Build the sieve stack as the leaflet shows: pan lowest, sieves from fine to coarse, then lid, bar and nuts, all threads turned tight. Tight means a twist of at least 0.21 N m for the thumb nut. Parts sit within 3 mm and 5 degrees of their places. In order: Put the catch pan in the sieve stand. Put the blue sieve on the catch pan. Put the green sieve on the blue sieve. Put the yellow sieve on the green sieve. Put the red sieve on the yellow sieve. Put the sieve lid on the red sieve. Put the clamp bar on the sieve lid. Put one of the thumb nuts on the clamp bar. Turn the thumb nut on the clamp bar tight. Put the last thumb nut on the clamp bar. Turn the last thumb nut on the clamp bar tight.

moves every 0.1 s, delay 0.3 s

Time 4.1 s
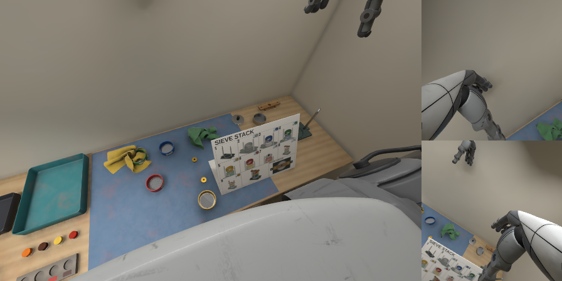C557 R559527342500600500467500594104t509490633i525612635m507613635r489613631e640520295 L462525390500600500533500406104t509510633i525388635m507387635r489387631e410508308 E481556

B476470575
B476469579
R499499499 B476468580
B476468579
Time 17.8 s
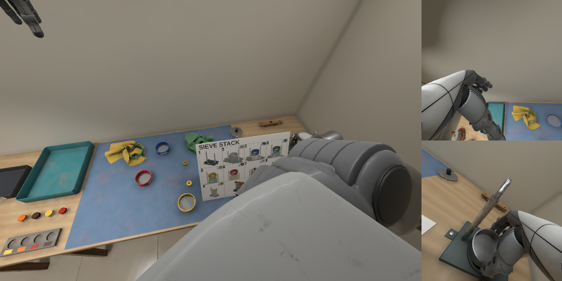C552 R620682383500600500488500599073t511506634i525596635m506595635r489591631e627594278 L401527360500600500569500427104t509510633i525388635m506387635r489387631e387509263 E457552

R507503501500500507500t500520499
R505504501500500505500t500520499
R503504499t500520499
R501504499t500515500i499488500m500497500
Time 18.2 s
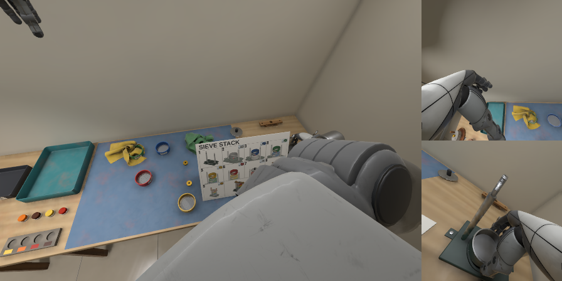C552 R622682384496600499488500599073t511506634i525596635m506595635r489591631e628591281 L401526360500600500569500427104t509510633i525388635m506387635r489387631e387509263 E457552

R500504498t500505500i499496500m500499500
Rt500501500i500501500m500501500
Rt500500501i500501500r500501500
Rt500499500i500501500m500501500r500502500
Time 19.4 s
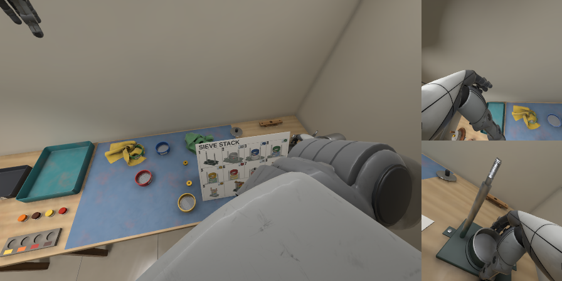C552 R623685384492600499488500599088t510498634i526602635m507603635r489601631e629589285 L401526360500600500569500428104t509510633i525388635m506387635r489387631e387509263 E457552

hold
R500490499
R500482499
R498479499
R495480499500498501500i500501500m500501500r500501500
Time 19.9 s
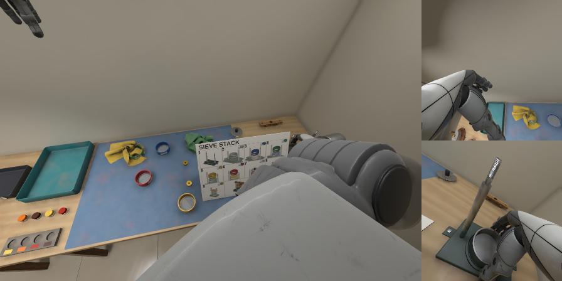C552 R623685384492600499488500599088t510499633i525603635m507603635r489604631e629588284 L401526360500600500569500427104t509510633i525388635m506387635r489387631e387509263 E457552

R488474498500495500500t500499500
R479466499500492500500i500501500m500501500r500501500
R470460499500490499500m500501500r500501500
R464457500500489499500
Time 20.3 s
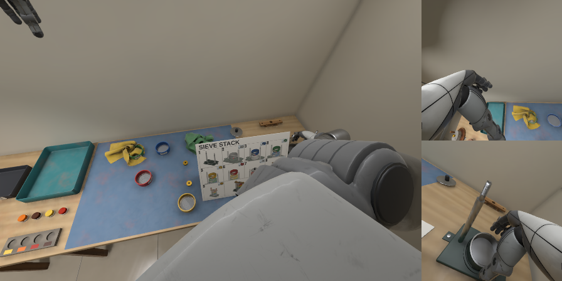C552 R622677384491600499486500599089t510499633i525604635m507604635r489604631e632582283 L401526360500600500569500428104t509510633i525388635m506387635r489387631e387509263 E457552

R459457501500488499500
R456460502500487500500e504481511
R452465504500485500500e499500509
R450469506500485500500e496509514
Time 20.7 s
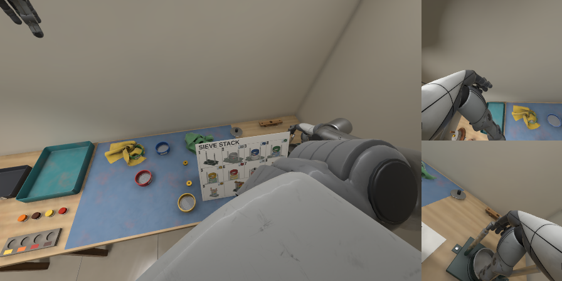C552 R611663384494600499474500597090t510498633i525605635m507605635r489605631e635574282 L401526360500600500569500428104t509510633i525388635m507387635r489387631e387509263 E457552

R447474507501484499500
R445480508501484499500
R443486509501483499500
R442491509501483499500
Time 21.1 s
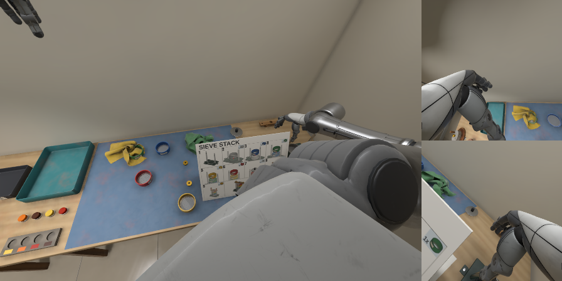C552 R590647387495600498454500589090t510498633i525605635m507605635r489605631e635572288 L401526360500600500569500428104t509510633i525388635m506387635r489387631e387509263 E457552

R442495508501483499500
R442497507501483500500
R443500506501483500500
R443502504501483500500
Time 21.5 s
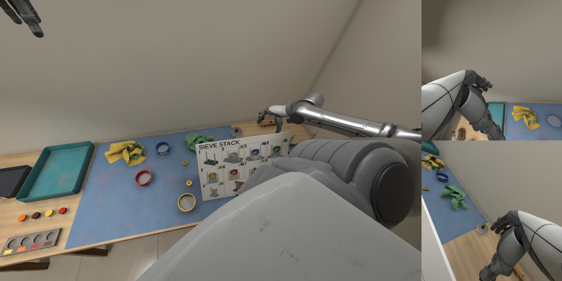C552 R567643391499600499434500575090t510498633i525605635m507605635r489605631e632571304 L401526360500600500569500428104t509510633i525388635m506387635r489387631e387509263 E457552

R442504502502483499500
R442505499502483500500
R441506496502483500500
R442507494502483500500
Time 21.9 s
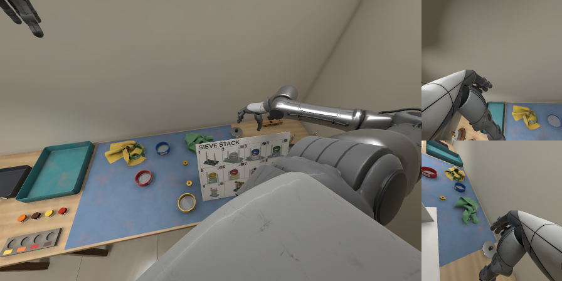C552 R546643393500600499419500559090t510498633i525605635m507605635r489605631e626572317 L402526359500600500569500428104t509510633i525388635m506387635r489387631e387509263 E457552

R442508492502482500500
R443509490502482501500e464527528
R443510489502482501500
R442512489503481501500
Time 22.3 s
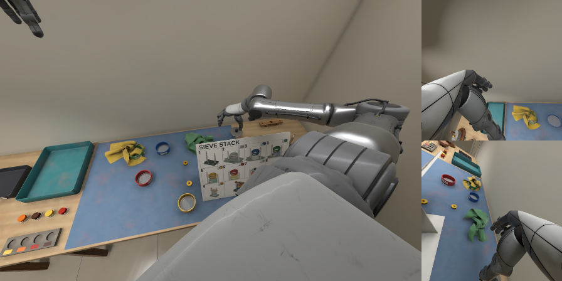C552 R523646392502600502408501538090t510498633i525605635m507605635r489605631e615577332 L402526359500600500569500428104t509510633i525388635m506387635r489387631e387509263 E457552

R443512490503480501500
R444513490502479501500
R444514492502479501500
R444515493503478501500
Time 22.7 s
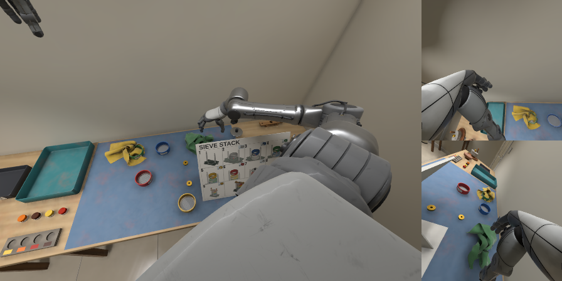C552 R496652389501600506400501509090t510498633i525605635m507605635r489605631e595590345 L402526359500600500569500428104t509510633i525388635m506387635r489387631e388509263 E457552

R445515494503478501500
R445516495502478501500
R445517497502479501500
R445518498502480501500
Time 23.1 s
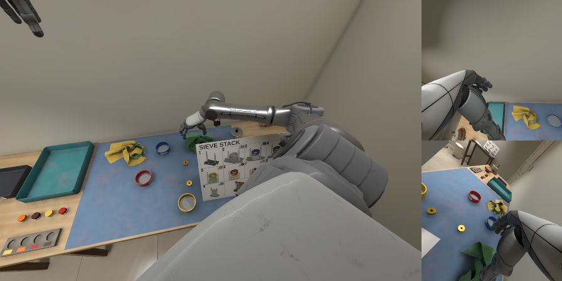C552 R474658386498600509402500478090t510498633i525605635m507605635r489605631e575597354 L402526359500600500569500428104t509510633i525388635m506387635r489387631e388509263 E457552

R447518500502481501500
R448519502502481502500
R452521502502482502500
R458522502502485501500
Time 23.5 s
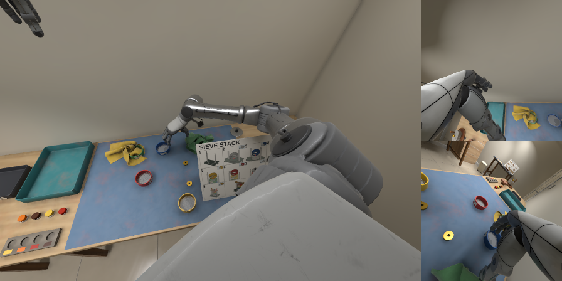C552 R454665386495599510411500453090t510498633i525605635m507605635r489605631e556600358 L402526359500600500569500428104t509510633i525388635m506387635r489387631e388509263 E457552

R471520501502489501500
R485515500501493500500
R496508499501497500500
hold
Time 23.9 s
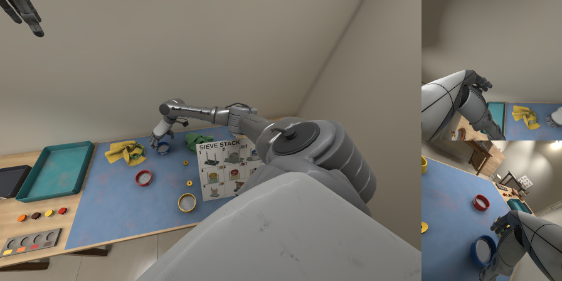C552 R432676387490599510427500431090t510498633i525605635m507605635r489605631e523602357 L402526359500600500569500428104t509510633i525388635m507387635r489387631e388509263 E457552

R501499499
hold
hold
R501504499
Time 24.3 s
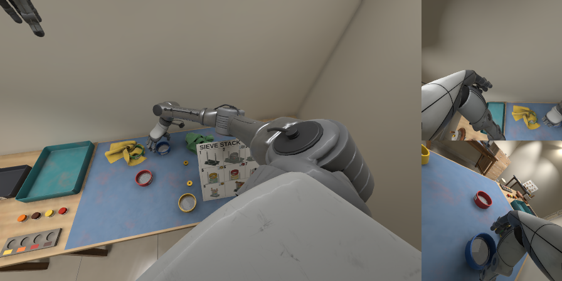C552 R430679387490599510431500428090t510498633i525605635m507605635r489605631e519602356 L403526359500600500569500427104t509510633i525388635m506387635r489387631e388509263 E457552

R502509499
R502514499
R501515498t501504500i500498500m500498500r500499500
R501512498t501507500i500495500m500495500r500495500
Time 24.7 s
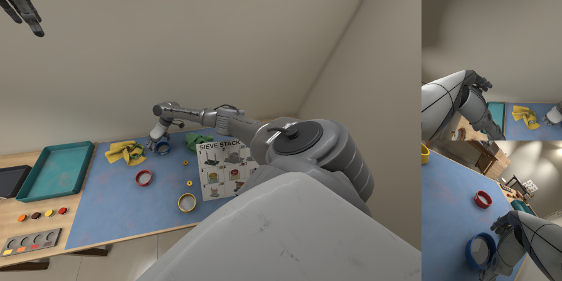C552 R430680388490599510430500428090t510498633i525605635m507605635r489605631e519602356 L402526359500600500569500427104t509510633i525388635m506387635r489387631e388509263 E457552

R500508498t501507500i500495500m500495500
Rt501507500i500495500m500495500r500495500
Rt500502500i500495500m500495500r500495500
Ri500499500m500495500r500495500
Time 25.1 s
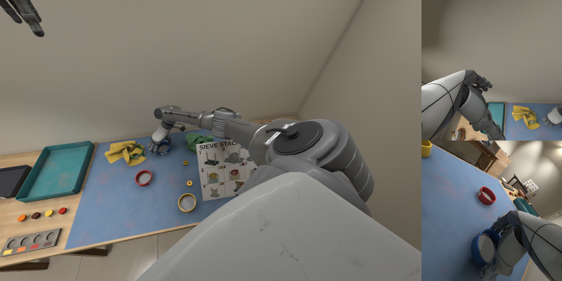C552 R431687388489599510430500428082t511503633i525601635m507601635r489602631e515604354 L402526359500600500569500428104t509510633i525388635m506387635r489387631e388509263 E457552

Rt501508501i500497500m500499500r500495500
Rt501518500i500494500m500498500
Rt502525499i499489501m500495500
Rt501524498i499487500m500493499
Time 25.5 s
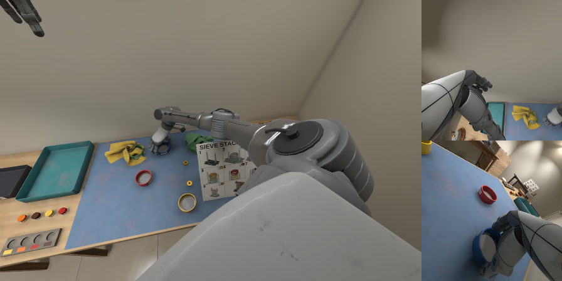C552 R430687388490599510430500428077t511504633i525598635m506597635r489596631e515604353 L402526359500600500569500428104t509510633i525388635m506387635r489387631e388509263 E457552

Rt501523498i499485500m500491499r500499500
R501497498t501522498
R501490498t501522498
R502480498500502500500t501523498
R507468499500504500500t501523498m500492500
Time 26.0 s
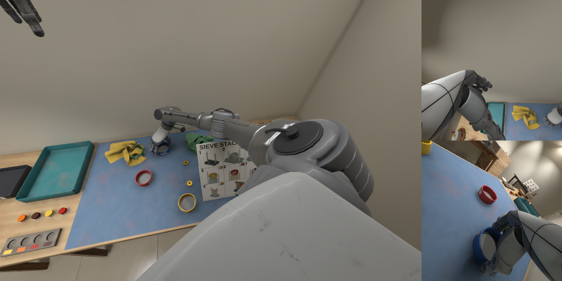C552 R430687388490599510430500428074t512508634i525598635m507599635r489593631e515604354 L402526359500600500569500427104t509510633i525388635m506387635r489387631e388509263 E457552

R514460498500506500500t501523498
R526460498500508500500t501523498
R536465497500509500500t501523498
R546472497499510500500t501523498
